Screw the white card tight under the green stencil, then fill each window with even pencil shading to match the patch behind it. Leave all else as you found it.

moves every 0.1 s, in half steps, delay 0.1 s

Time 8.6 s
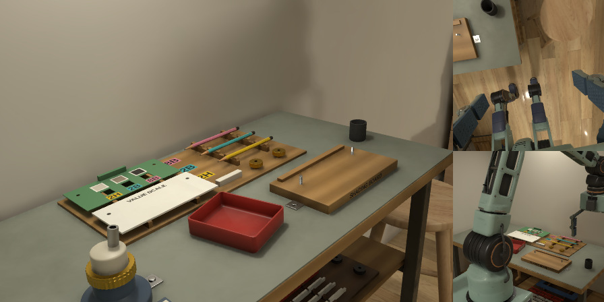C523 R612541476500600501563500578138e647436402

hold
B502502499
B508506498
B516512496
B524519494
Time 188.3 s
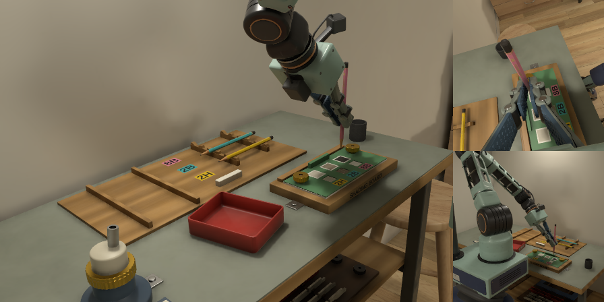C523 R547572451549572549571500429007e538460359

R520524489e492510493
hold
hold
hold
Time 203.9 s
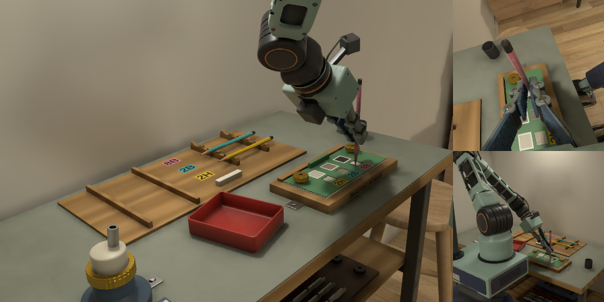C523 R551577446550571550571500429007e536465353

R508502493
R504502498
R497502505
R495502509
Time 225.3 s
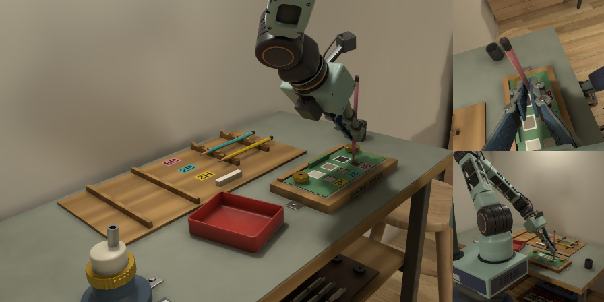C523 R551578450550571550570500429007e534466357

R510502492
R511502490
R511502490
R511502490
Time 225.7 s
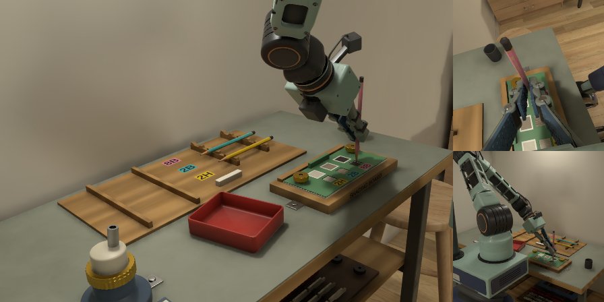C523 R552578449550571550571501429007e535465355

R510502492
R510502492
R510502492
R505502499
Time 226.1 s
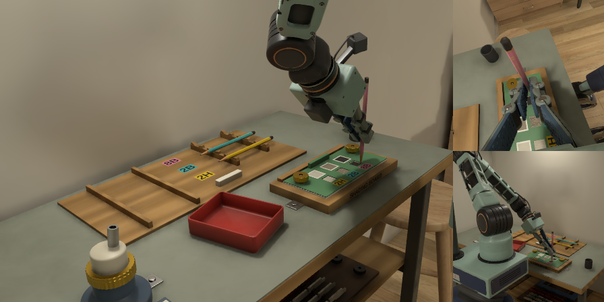C523 R554578447550571550571500429007e536465354

R499502506
R495502509
R492502509
R492502509
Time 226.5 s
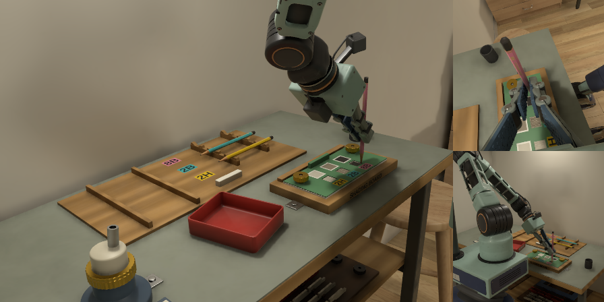C523 R554578448551571550570499429007e536465354

R491502511
R491502511
R492502509
R490502508
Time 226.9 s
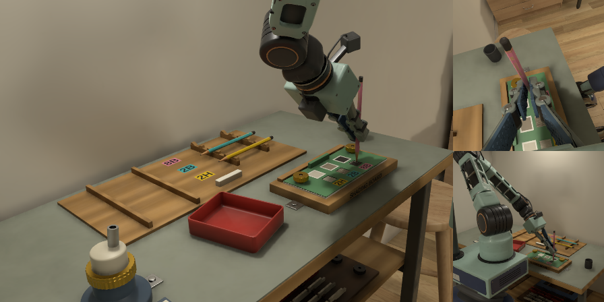C523 R552578450550571550570500429007e534466356

R490502508
R492502502
R494502494
R493502492
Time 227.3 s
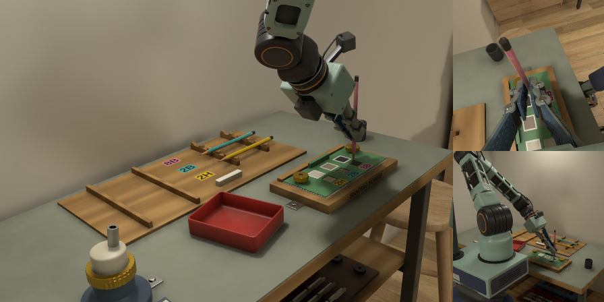C523 R551578451551570550570499429007e534466357

R492502493
R492502493
R491502492
R491502492
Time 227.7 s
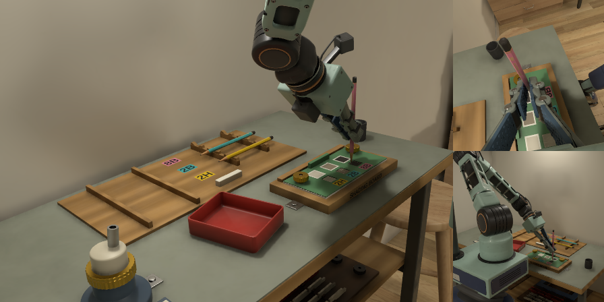C523 R549578449550570550570500429007e534466355

R491502492
R492502493
R492502493
R499498497
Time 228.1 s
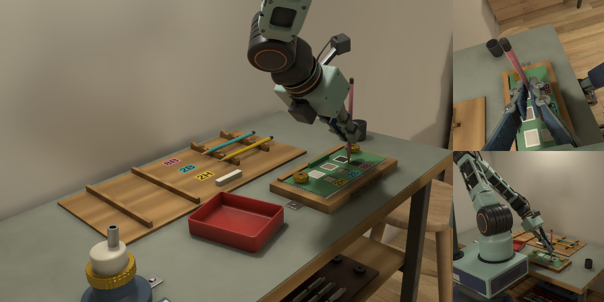C523 R548578447550570550571500429007e534467354

R508492502
R517488507
R517490510
R512494507
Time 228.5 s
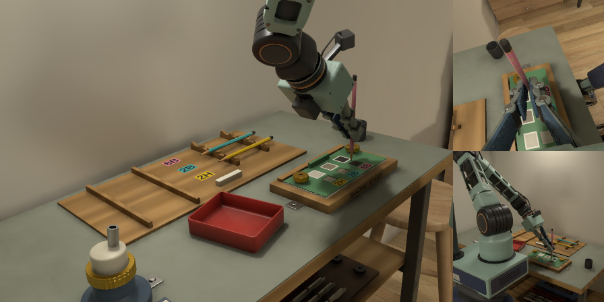C523 R550576448550571550571500429007e536465354

hold
hold
hold
R489476507
R476456514498500503500
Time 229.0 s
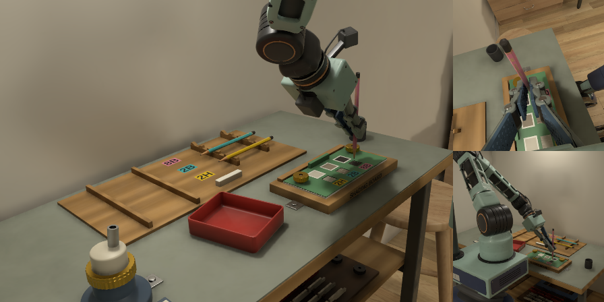C523 R551576449550571550571500429007e536464355

R458462524485500514500
R439480536472500528500
R431494543465502535500
R429498542464500537500
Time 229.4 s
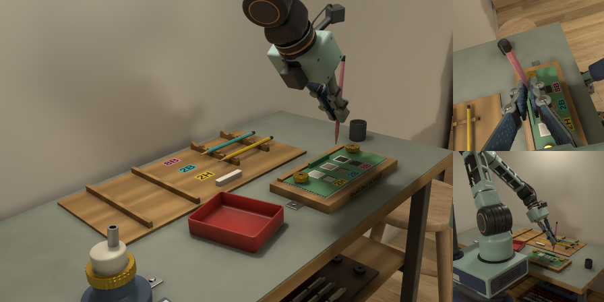C523 R542568454542581542571500429007e542454366

R427500541464500537500
R427504541464500537500
R426508543466500538500
R426508543465500540500
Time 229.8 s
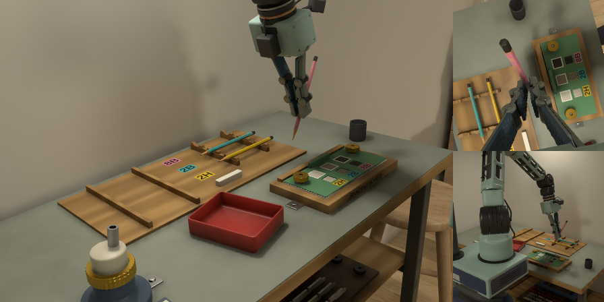C523 R526568463519597517570499429007e548448390

R427510541465500540500
R427514541465500540500
R427518541463500539500
R428520539464500537500
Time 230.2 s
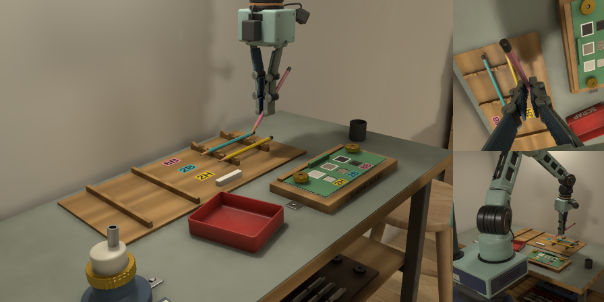C523 R511570472492599492570500429007e550452412

R428522539464500537500
R429526538463502539500
R432532537463502539500
R435540536466502538500
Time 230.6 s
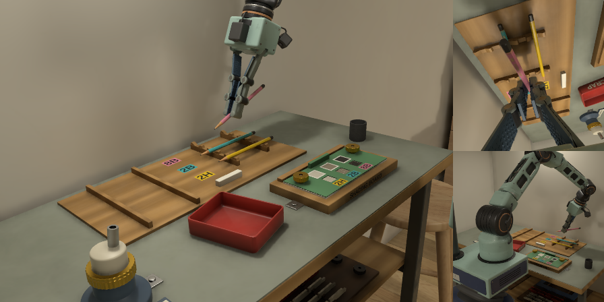C523 R495573481467588466571499429007e550468436

R442552531475502527500
R453564526485502517500
R470560512493502508500
R486552504
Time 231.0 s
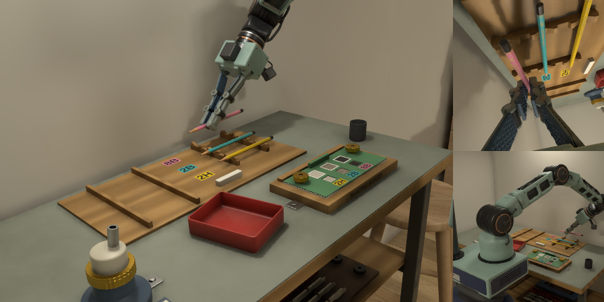C523 R484583489451572451571500429007e552491453

R495536497
R499524497
hold
R501504498
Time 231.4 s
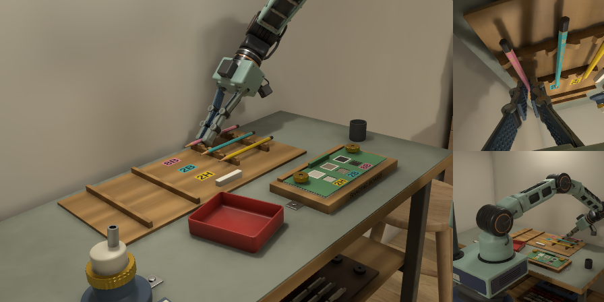C523 R482591489450571450570500429007e551498455

hold
hold
R498502499500498500515
hold
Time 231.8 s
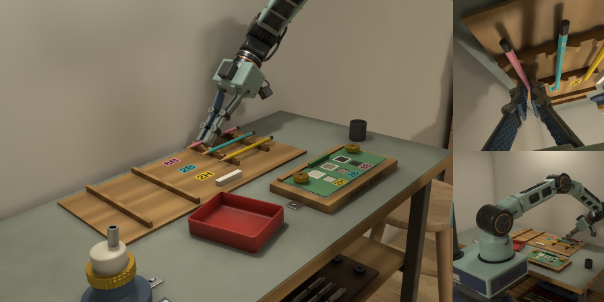C523 R482591489450571450570500429007e551498455

R500500500500500500500
hold
R502498501
R512484507
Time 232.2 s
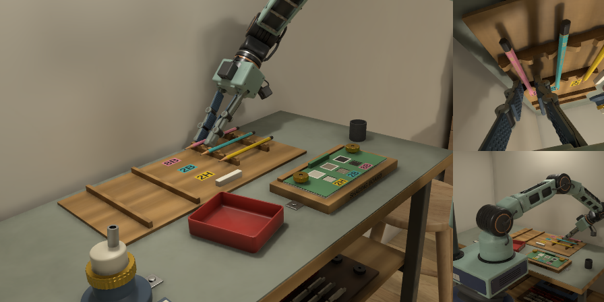C523 R482591489450571450570500429022e551499455

R522466513500500500540
R534444508500500500540
R540430498500500500540
R544420491500500500538
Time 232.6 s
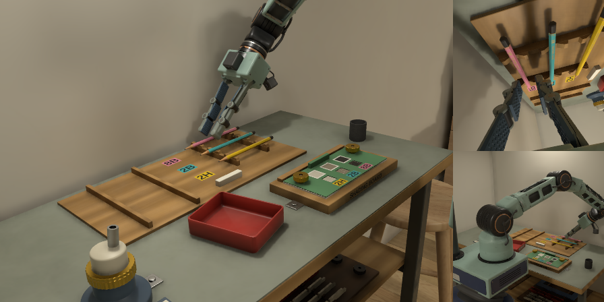C523 R486585491450571450570500429032e554493455

R543424490e518434478
R537438492
R528456491
R516478496
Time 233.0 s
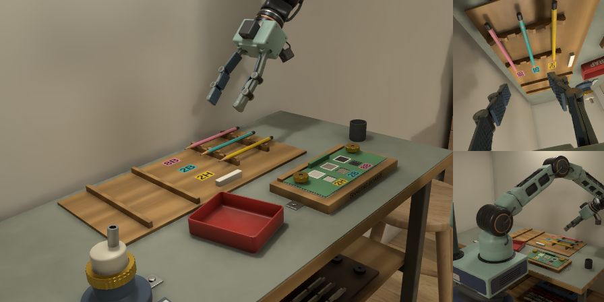C523 R495569489449571451570501429070e558478450

hold
hold
hold
hold
